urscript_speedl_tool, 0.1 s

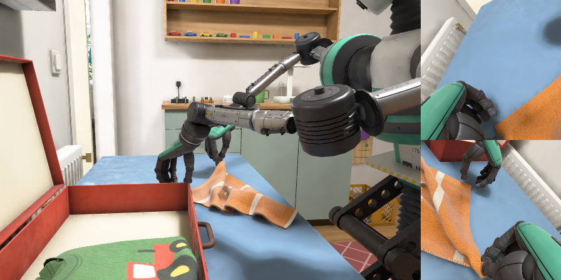R 30 244 1045, 1 100 0, -89 1 -46, 0, tips 16 45 123, 22 55 127, 5 40 122, -13 47 121, -28 49 109. L -80 266 854, 2 100 -2, 77 -3 -64, 28, tips 15 -26 124, 21 -68 125, 4 -68 125, -13 -69 122, -28 -71 109. Base. Camera 304, 0 17 99, 100 -1 0

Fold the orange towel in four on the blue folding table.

speedl(in_tool([0.000, 0.000, 0.000, 0.00, 0.00, 0.00]), a=5) # right
rq_move(255) # right
set_thumb([0.000, 0.000, 0.000]) # right
set_index([0.000, 0.000, 0.000]) # right
set_middle([0.000, 0.000, 0.000]) # right
set_ring([0.000, 0.000, 0.000]) # right
set_little([0.000, 0.000, 0.000]) # right
speedl(in_tool([-0.001, 0.003, 0.037, 0.00, 0.00, 0.00]), a=5) # left
rq_move(180) # left
set_thumb([0.000, 0.000, 0.000]) # left
set_index([0.000, 0.000, 0.000]) # left
set_middle([0.000, 0.000, 0.000]) # left
set_ring([0.000, 0.000, 0.000]) # left
set_little([0.000, 0.000, 0.000]) # left
set_base([0.000, 0.000, 0.00])
